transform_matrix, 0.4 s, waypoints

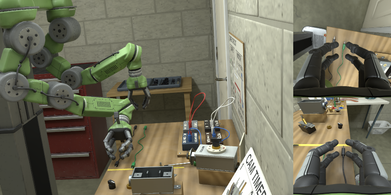R 345 -170 42, 3 -92 -40, -100 -3 0, 17, tips 18 -16 146, 18 16 147, -18 17 146, -18 -16 147. L 384 202 111, 2 12 -99, 99 14 3, 17, tips 18 16 146, 18 -16 146, -18 -17 147, -18 17 146. Base. Camera 649 -1298 544, -15 96 -25, 99 12 -10
right matrix: 0.011 -0.999 0.031 0.345 -0.400 -0.033 -0.916 -0.170 0.916 -0.003 -0.400 0.042; gripper: 0.017; thumb: 0.018 -0.016 0.146; index: 0.018 0.016 0.147; middle: -0.018 0.017 0.146; ring: -0.018 -0.016 0.147
left matrix: -0.141 0.990 0.017 0.384 0.983 0.138 0.117 0.202 0.113 0.033 -0.993 0.111; gripper: 0.017; thumb: 0.018 0.016 0.146; index: 0.018 -0.016 0.146; middle: -0.018 -0.017 0.147; ring: -0.018 0.017 0.146
base: 0.000 0.000 0.000

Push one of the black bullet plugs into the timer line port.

right matrix: 0.013 -0.999 0.032 0.344 -0.406 -0.034 -0.913 -0.173 0.914 -0.001 -0.406 0.042; thumb: 0.018 -0.017 0.146; middle: -0.018 0.017 0.147; ring: -0.018 -0.017 0.146
left matrix: -0.001 1.000 -0.002 0.347 0.985 0.001 0.171 0.224 0.171 -0.002 -0.985 0.103; middle: -0.018 -0.016 0.146; ring: -0.018 0.018 0.146
